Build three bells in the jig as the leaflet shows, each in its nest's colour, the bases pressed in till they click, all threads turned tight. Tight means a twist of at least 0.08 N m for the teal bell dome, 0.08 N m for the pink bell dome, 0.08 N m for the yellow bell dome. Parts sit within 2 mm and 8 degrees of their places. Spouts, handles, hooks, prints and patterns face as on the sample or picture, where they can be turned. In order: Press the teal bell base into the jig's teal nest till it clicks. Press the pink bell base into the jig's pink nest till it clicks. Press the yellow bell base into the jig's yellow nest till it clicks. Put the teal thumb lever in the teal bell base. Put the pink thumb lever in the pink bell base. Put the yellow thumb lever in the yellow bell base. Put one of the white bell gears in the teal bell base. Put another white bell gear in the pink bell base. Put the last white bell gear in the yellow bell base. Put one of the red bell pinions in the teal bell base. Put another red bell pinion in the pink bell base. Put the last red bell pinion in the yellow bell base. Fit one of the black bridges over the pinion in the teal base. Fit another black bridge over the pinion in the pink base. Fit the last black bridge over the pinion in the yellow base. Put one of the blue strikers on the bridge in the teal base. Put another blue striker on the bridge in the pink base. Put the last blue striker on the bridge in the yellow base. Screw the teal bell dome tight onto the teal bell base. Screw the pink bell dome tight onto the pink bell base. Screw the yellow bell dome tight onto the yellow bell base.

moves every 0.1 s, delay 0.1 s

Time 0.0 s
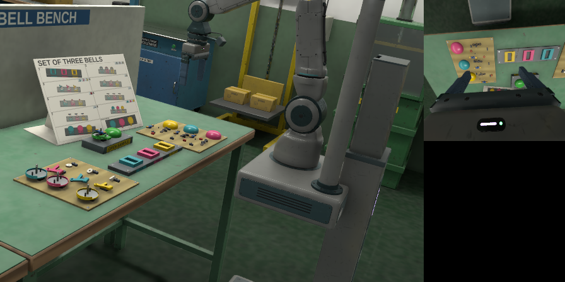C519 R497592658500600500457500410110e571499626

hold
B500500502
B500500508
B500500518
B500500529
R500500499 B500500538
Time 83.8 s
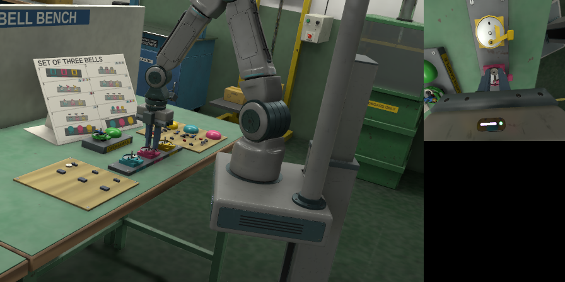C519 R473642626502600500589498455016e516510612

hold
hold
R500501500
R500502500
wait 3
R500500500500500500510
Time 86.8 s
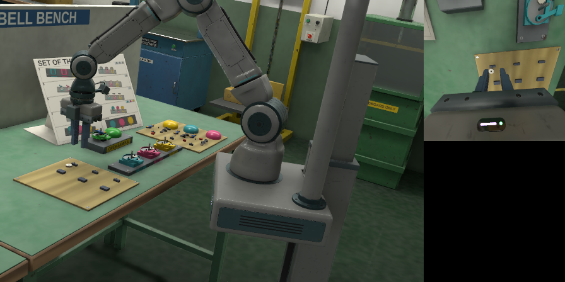C519 R423635586501600500589499455024e489522597

R494518495
R499510499
hold
hold
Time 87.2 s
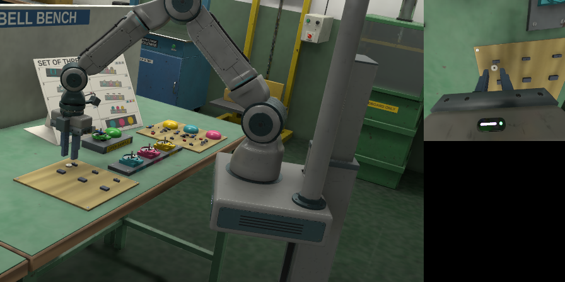C519 R419642583501600500589500455024e483527596

R500500500
hold
R500503500
R500509500
R500514500
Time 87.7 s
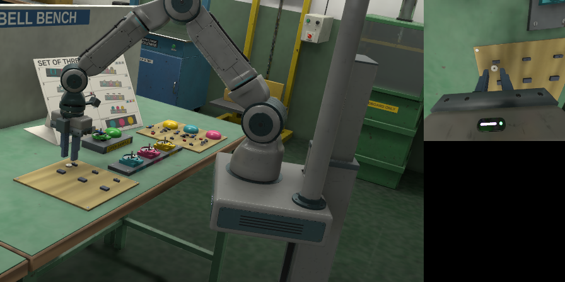C519 R419643583500600500589500455024e483527596

R500514500
R501510500
R501506500
R500503500
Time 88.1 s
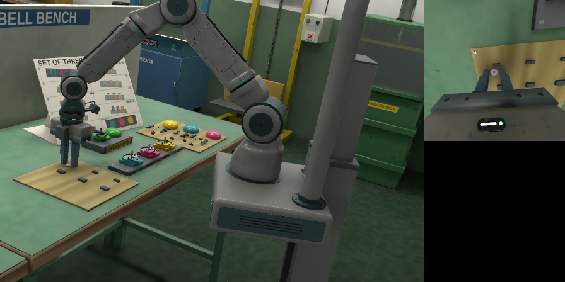C519 R419648583500600500589500455024e481530596

hold
hold
R500499500500500500485
hold
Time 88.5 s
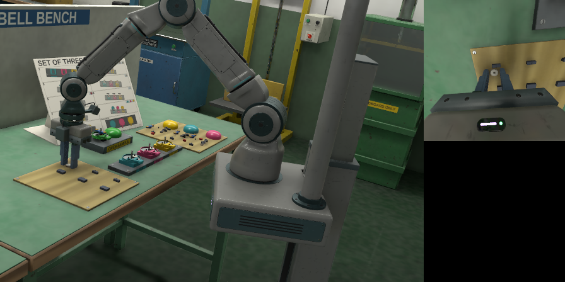C519 R419649583500600500589500455024e480530596

hold
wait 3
R500493500
R501484501
R504473505
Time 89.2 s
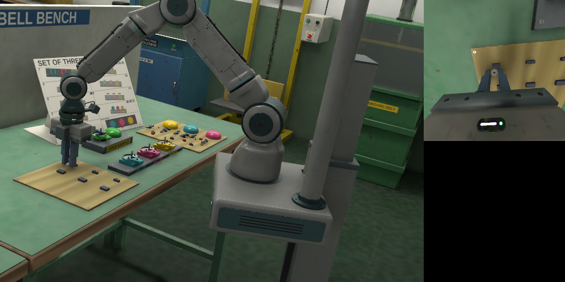C519 R419647583500600500589500455016e481530596

R509467510
R517468520
R526476529
R533487537
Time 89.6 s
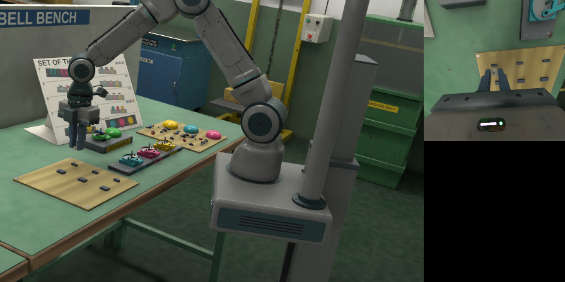C519 R424635588500600500589500455016e489522598

R537494540
R538499542
R538500542500500500500
R538500542
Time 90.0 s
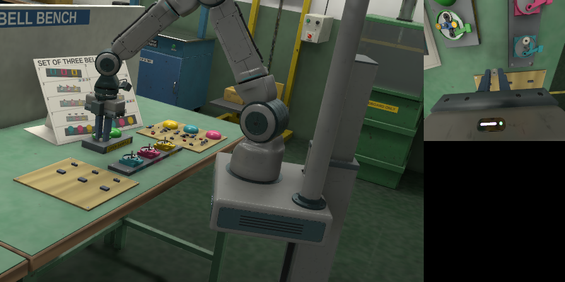C519 R440633604500600500589500455016e501514603

R538500542
R538500543
R537500543
R538500542
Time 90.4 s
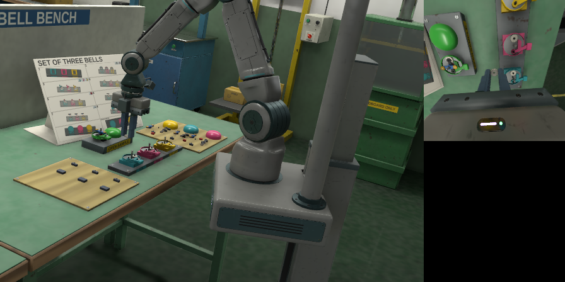C519 R456633620500600500589500455016e512510608

R538500542
R538500542
R537500542
R534501537
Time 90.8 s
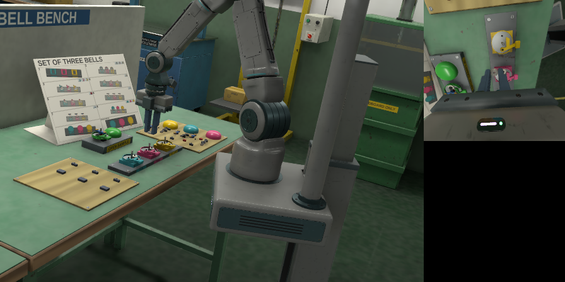C519 R472633636500600500589500455016e522507612

R529503531
R519506522
R511507513
R504505505
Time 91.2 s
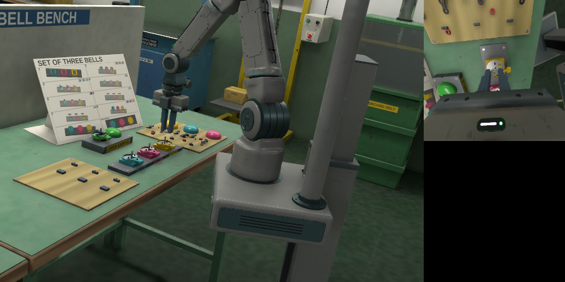C519 R483634647500600500589500455016e528507616

hold
R500501500
hold
R500500500
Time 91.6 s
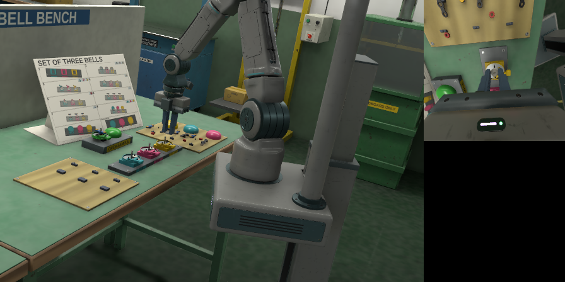C519 R484635647500600500589500455016e528508617

R500502500
R500507500e499503507
R500511500
R500513500
R500512500
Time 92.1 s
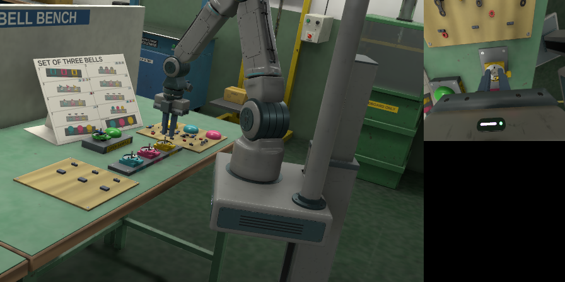C519 R484638647500600500589500455016e527509619

R500509500
R500506500
R500505500
R500505500
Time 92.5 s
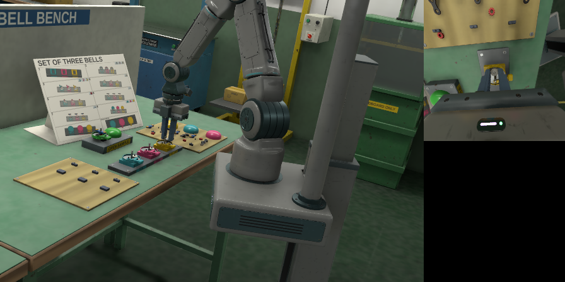C519 R484641647500600500589500455016e525510621

hold
R500500500
hold
hold
